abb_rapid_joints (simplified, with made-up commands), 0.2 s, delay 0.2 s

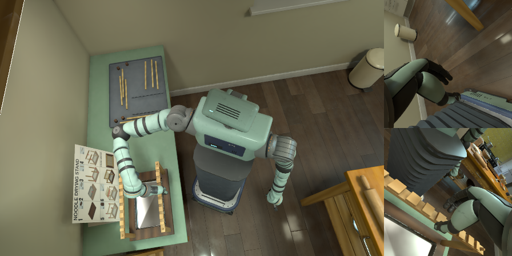R joints 38 69 -36 113 137 -100 -37, 350 -242 1058, 5 -8 -100, -39 91 -9, 33, tips 13 15 105, 18 59 105, 4 61 105. L joints -12 16 -10 46 38 -68 148, 39 354 555, 5 -40 -92, 79 -55 28, 30, tips 13 -18 104, 17 -61 105, 3 -60 105. Torso joints 369. Base. Camera 457 67 2300, -36 -21 -91, -37 93 -6
T_ROB_R: MoveAbsJ [38.4,68.5,-35.9,113.2,136.9,-99.9,-37.4], v10, fine, tool0;
T_ROB_R: g_MoveTo 32.5;
T_ROB_R: Set_thumb [12.7,15.0,105.0];
T_ROB_R: Set_index [18.4,59.5,104.8];
T_ROB_R: Set_middle [3.6,60.7,105.2];
T_ROB_L: MoveAbsJ [-12.1,16.3,-9.5,46.1,38.0,-68.4,148.4], v10, fine, tool0;
T_ROB_L: g_MoveTo 30.0;
T_ROB_L: Set_thumb [12.8,-18.0,104.2];
T_ROB_L: Set_index [17.3,-61.0,105.3];
T_ROB_L: Set_middle [3.0,-60.2,105.1];
Set_torso [369.5];
Set_base [0.0,0.0,0.0];

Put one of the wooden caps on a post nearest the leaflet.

T_ROB_R: MoveAbsJ [34.9,81.3,-35.0,116.1,141.2,-93.5,-22.9], v300, fine, tool0;
T_ROB_R: g_MoveTo 32.0;
T_ROB_R: Set_thumb [12.7,16.8,104.5];
T_ROB_R: Set_index [17.4,60.7,104.8];
T_ROB_R: Set_middle [3.7,61.6,105.2];
T_ROB_L: g_MoveTo 29.7;
T_ROB_L: Set_thumb [13.0,-18.4,104.2];
